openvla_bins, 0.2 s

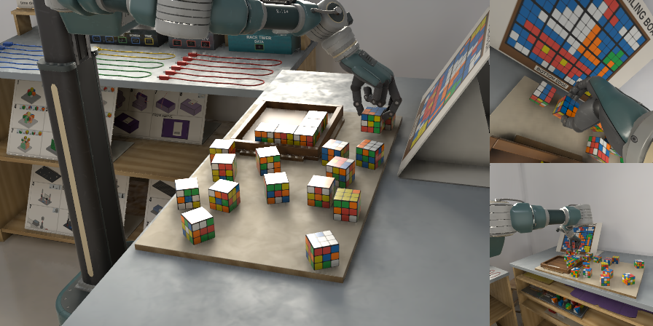R 274 -111 1456, 6 89 46, 92 13 -37, 38, tips 15 20 124, 23 73 125, 6 73 125, -10 40 62, -21 39 56. Base. Camera 657, -6 -89 -46

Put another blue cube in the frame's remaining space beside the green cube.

125 108 118 129 133 130 60 128 128 128 128 128 128 128 128 128 128 128 127 128 128 127 128 128 128
